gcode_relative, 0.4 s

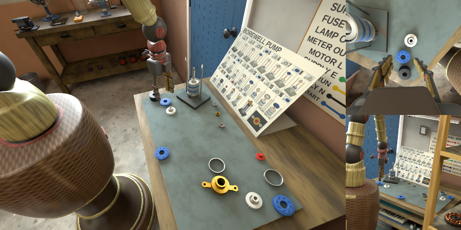R 510 -22 77, 0 0 -100, -97 -26 0, 67. Base. Camera 218 -561 555, 36 59 -72, 81 -58 -8

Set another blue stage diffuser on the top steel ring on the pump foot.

G91 G1 X-0.8 Y0.4 Z-16.4
